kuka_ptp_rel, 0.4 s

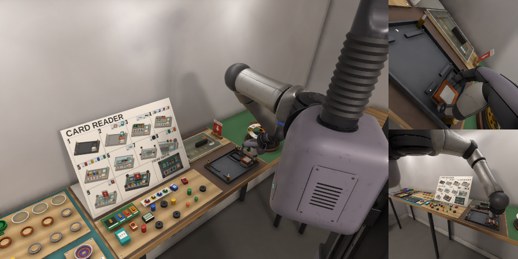R joints 95 37 -42 112 -39 69 35, 214 -479 22, 0 0 -100, 88 -48 0, 37, tips 12 15 104, 20 64 105, 5 64 105, -9 36 47. Torso joints 838. Base. Camera 170 487 724, 25 -82 -52, -94 -32 6

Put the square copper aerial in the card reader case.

PTP_REL {A1 0.03, A2 -0.08, A3 0.06, A4 0.06, A5 0.09, A6 -0.04, A7 -0.04}
GRIP(45.2)
SET_thumb({thumb_x -1.0, thumb_y -15.3, thumb_z 1.2})
SET_index({index_x 0.2, index_y 9.7, index_z 0.2})
SET_middle({middle_x 0.1, middle_y 9.6, middle_z 1.1})
